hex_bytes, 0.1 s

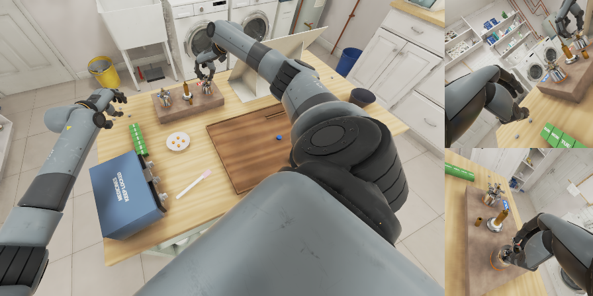R -76 503 720, -2 100 4, -95 -3 30, 24, tips 17 26 124, 25 66 125, 6 67 125, -14 43 57. L -388 487 510, 4 89 46, -8 46 -88, 32, tips 17 -23 124, 26 -71 125, 6 -71 124, -15 -71 121. Base. Head -40 57. Camera 634, 0 83 55, 100 0 0

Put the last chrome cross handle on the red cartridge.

7F97FD805800800800E81800800800800800800800800800800800800800800800800800800AB7800800800800800800800800800800800800800800800800800
